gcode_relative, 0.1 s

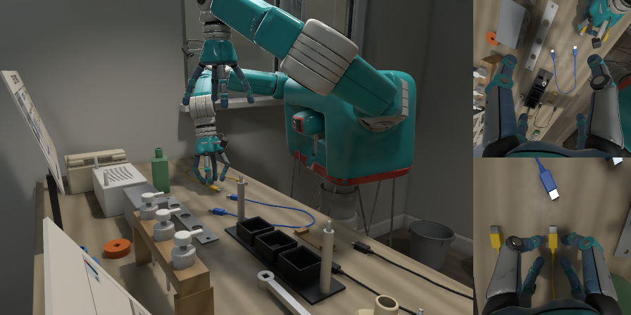R 437 35 36, -9 19 -98, 94 -31 -15, 40, tips 0 -26 123, 27 0 123, 0 27 123, -27 0 123. L 441 218 285, 0 0 -100, 0 -100 0, 126, tips 0 73 123, 73 0 123, 0 -73 123, -73 0 123. Base. Camera 552 941 351, -20 -94 -27, -98 21 -1

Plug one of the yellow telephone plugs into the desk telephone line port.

T1 G91 G1 X0.4 Y0.7 Z-7.4 A0.0 B0.0 C0.0 S31.2
T1 M100 (thumb) 0.0 3.3 0.0
T1 M100 (index) -2.2 0.0 0.0
T1 M100 (middle) 0.0 -2.2 0.0
T1 M100 (ring) 2.2 0.0 0.0
